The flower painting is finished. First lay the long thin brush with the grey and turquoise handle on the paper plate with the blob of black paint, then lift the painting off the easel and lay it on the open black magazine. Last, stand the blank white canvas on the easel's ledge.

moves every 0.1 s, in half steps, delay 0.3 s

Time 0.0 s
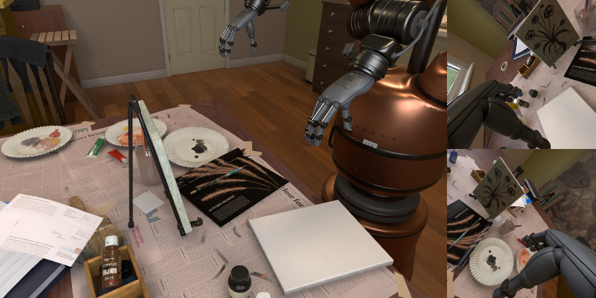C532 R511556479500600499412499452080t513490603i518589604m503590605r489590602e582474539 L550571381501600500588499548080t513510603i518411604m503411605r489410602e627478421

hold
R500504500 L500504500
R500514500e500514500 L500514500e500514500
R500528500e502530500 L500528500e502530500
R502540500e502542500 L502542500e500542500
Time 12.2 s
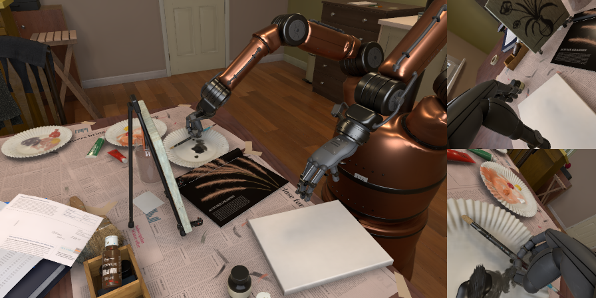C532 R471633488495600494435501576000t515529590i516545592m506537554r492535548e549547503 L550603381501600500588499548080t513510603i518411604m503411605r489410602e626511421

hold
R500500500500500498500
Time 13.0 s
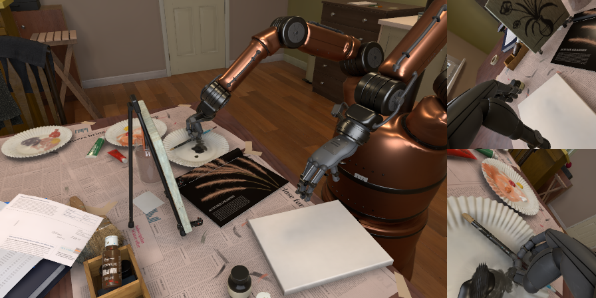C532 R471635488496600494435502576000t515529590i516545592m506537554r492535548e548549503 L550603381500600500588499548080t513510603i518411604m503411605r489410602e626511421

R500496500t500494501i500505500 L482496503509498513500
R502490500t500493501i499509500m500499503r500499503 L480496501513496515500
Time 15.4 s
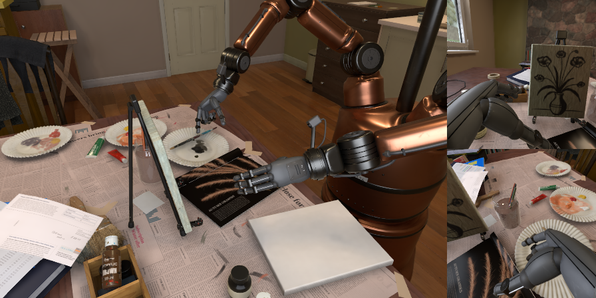C532 R488604453510564424411541522053t514495605i512585605m506536562r492534555e555529530 L514600385431553549566520572080t513510603i518411604m503411605r489410602e636555377

R489490461470502526500 L472500502517494519500
R489492461472502526500 L472500504517494519500
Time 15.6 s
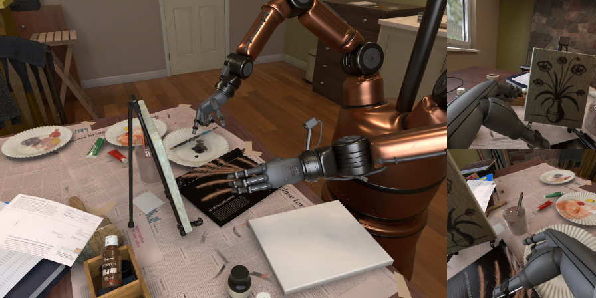C532 R486603449504557418408534519059t513491604i512588604m506536562r492534555e556528527 L510599386426545551564520575080t513510603i518411604m503411605r489410602e635562376

R489490461472502526500 L470500504517494519500
R489490459472502526500 L470500504516494521500
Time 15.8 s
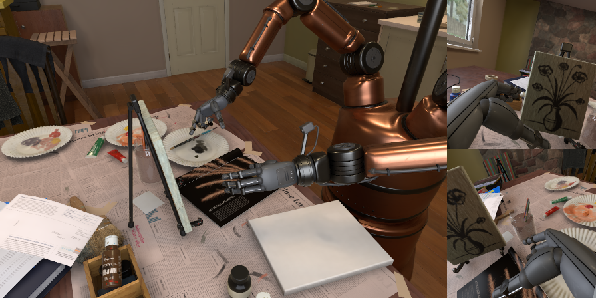C532 R486602446500550413406528517060t513490603i512589604m506536562r492534555e557527521 L508599386423538552562520576080t513510603i518411604m503411605r489410602e634571375

R489492461470502526500 L469498506516496521500
R489492459470502526500e483544461 L470500504517496519500
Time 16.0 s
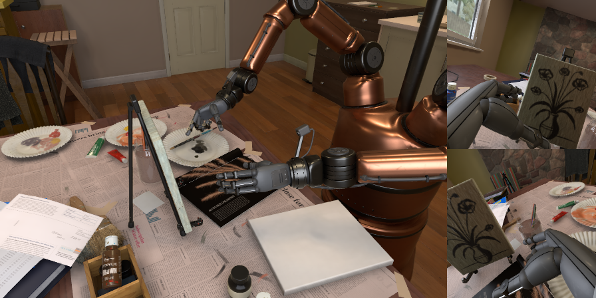C532 R484601440494538408403519514060t513490603i512589604m506536562r492534555e556529516 L504599387419527552558519579080t513510603i518411604m503411605r489410602e632579376

R489492459472502526500 L472500502517496517500
R491492457472502526500 L476500504515496517500
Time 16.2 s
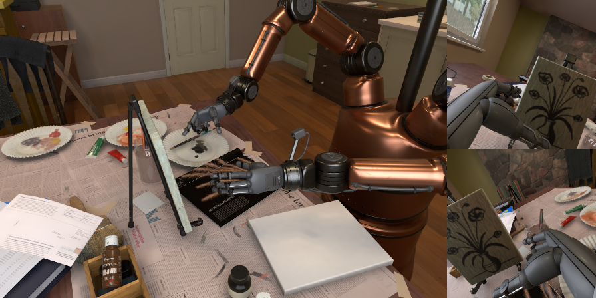C532 R482599436490527404402511514060t513490603i512589604m506536562r492534555e555532512 L500599387416518552555519582080t513510603i518411604m503411605r489410602e629588377

R489494465474504524500 L480500505511496515500
R490494471478502520500 L484500503509496511500
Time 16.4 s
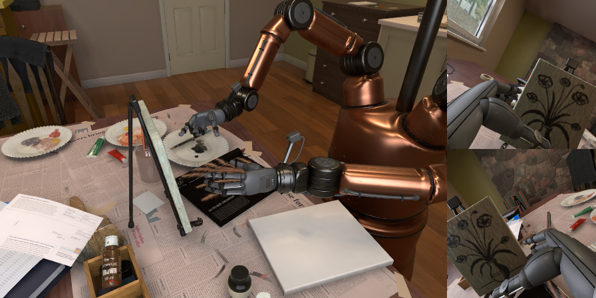C532 R481598432487516402401503514060t513490603i512589604m506536562r492534555e552537509 L497598387415509551552517584080t513510603i518411604m503411605r489410602e627597380

R496494478483502513500 L490500501505498508500
R499496486489500507500 L494500502504498504500
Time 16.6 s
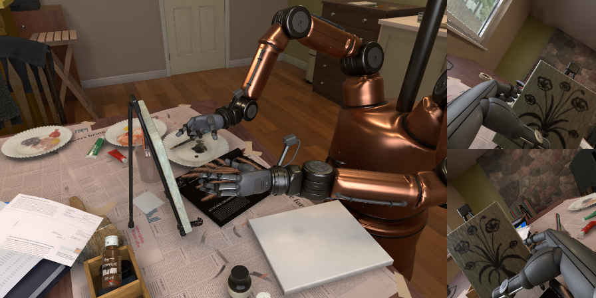C532 R480597428486507401401497514060t513490603i512589604m506536562r492534555e551543505 L495598388414503551551516585080t513510603i518411604m503411605r489410602e624604384

R498498494496500504500 L498500500502498502500
hold
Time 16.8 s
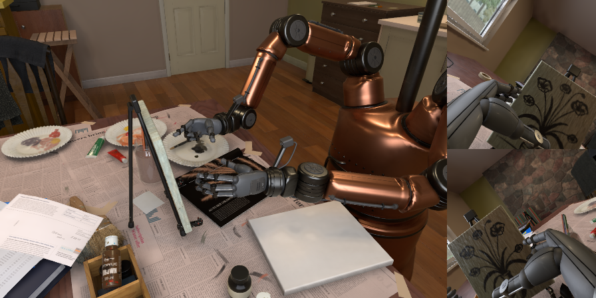C532 R479596424484497401402489516060t513490603i512589604m506536562r492534555e549548502 L492598388413497550549515586080t513510603i518411604m503411605r489410602e621609388

hold
hold
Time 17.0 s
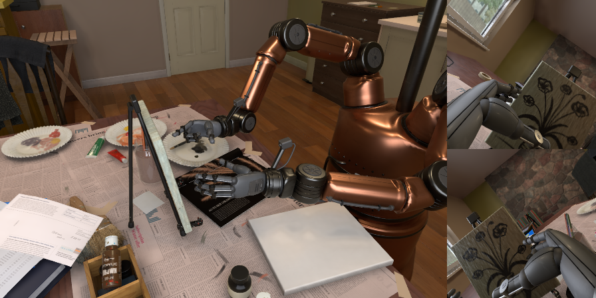C532 R478596423484493401402488517060t513490603i512589604m506536562r492534555e548551501 L492598388413495549548514587080t513510603i518411604m503411605r489410602e620611390

hold
hold
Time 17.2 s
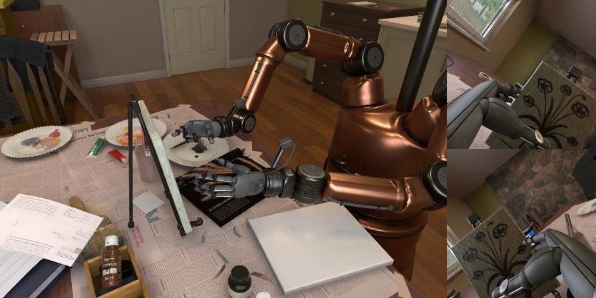C532 R478596423484493402402487517060t513490603i512589604m506536562r492534555e548551500 L492598388413495549548515587080t513510603i518411604m503411605r489410602e620612390

L500496502
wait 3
Lt503498501i500498499m500499500
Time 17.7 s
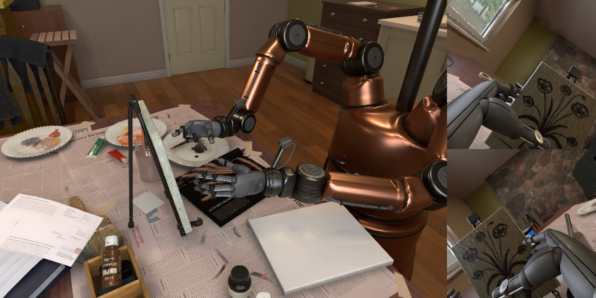C532 R478596423484493402402487517060t513490603i512589604m506536562r492534555e548551500 L492598388413495549548515587080t513510603i518411604m503411605r489410602e620611390

Lt521486502i503488494m500492499r500497499
Lt543457494i506478487m500479494r498487495
Lt544432477i509472480m501470487r494475486
Lt524432469i508476479m501467478r493476484
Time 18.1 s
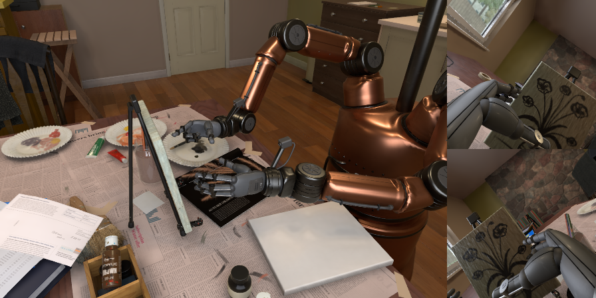C532 R478596423484493402402487517060t513490603i512589604m506536562r492534555e548551500 L492598388413495549548515587080t513510603i518411604m503410605r489410602e620611390

Lt503454474m501478482r494480483
Lt494478487i503492490r496488488
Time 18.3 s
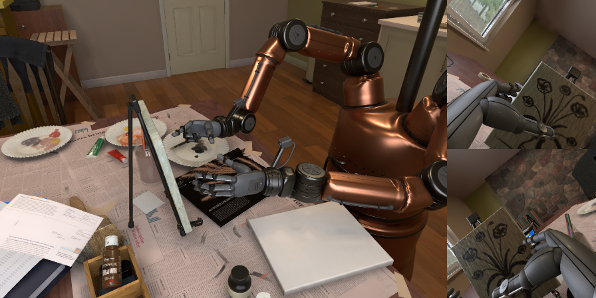C532 R478596423484493402402487517060t513490603i512589604m506536562r492534555e548551500 L492598388413495549548515587080t535496605i520402600m503401604r489405601e620611390

Lt495492495
Lt498496498
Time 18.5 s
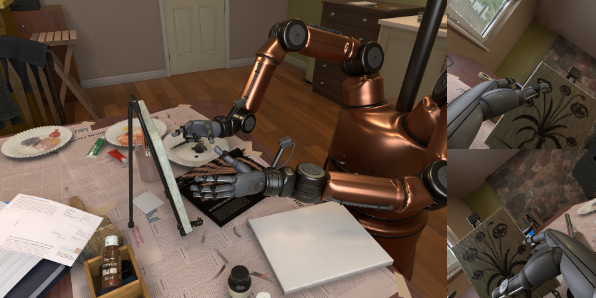C532 R478596423484493402402487517060t513490603i512589604m506536562r492534555e548551500 L492598388413495549548515587062t562461593i525388591m504385597r486391594e620611390

Rt503502501i501503499m500500501 Lt499498499
Rt521513502i504512495m499500514r500499506
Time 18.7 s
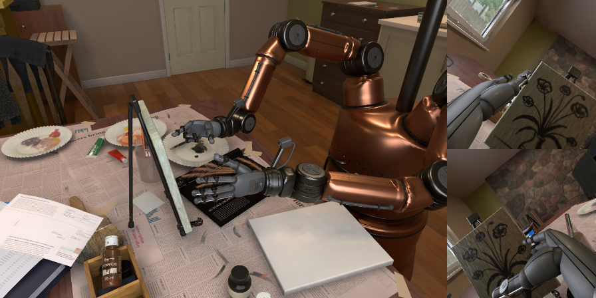C532 R478596423484493402402487517060t513490603i512589604m506536562r492534555e548551500 L492598388413495549548515587044t561432576i528381583m504370584r482379583e620611390

Rt543542494i508523487m498525539r499506527
Rt544567477i513528479m498569537r494539545
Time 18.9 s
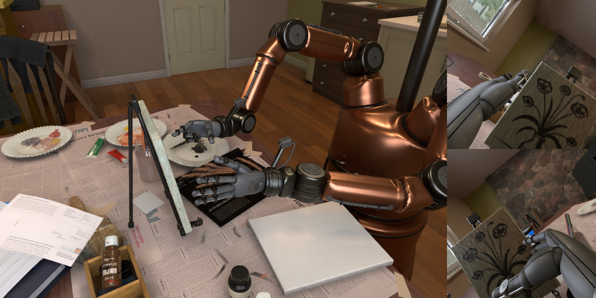C532 R478596423484493402402487517060t513490603i512589604m506536562r492534555e548551500 L492598388413495549548515587041t558427573i528379581m504368582r481376580e620611390

Rt525567470i510522480m500592505r490582524
Ri508512487m501571481r490583495
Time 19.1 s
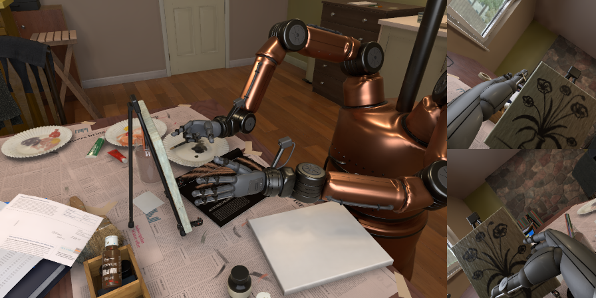C532 R478596423484493402402487517060t515491604i513590603m506536563r492534556e548551500 L492598388413495549548515587040t558427573i529379581m504368582r481376580e620611390

Rt495522487i504505493m501531481r493554477
Rt495509495m501510489r498517485
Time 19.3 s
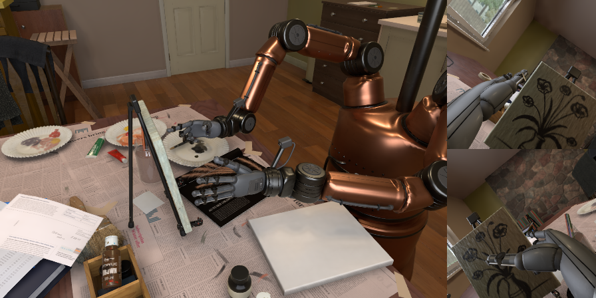C532 R478596423484493402402487517047t555525599i520610592m503559602r491540584e548551500 L492598388413495549548515587040t558426573i529379581m504368582r481376580e620611390

Rt496505498r500505494
Rt498503498i500497503m500495505r501495505 L500498500i500502503m500506507r501504504
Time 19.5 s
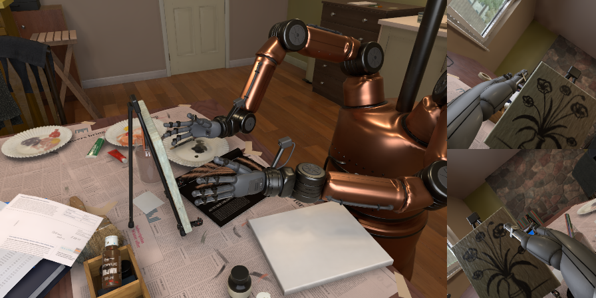C532 R478596423484493402402487517045t563563579i526620582m504622593r483605595e548551500 L492598388413495549548515587040t558426573i529379581m504368582r481376580e620611390

R496500498i499493507m500492509r501494507 L496500500i500499498m500502502r500500499
R488500495 L488502497t499499499i500501500m500504505r500501501
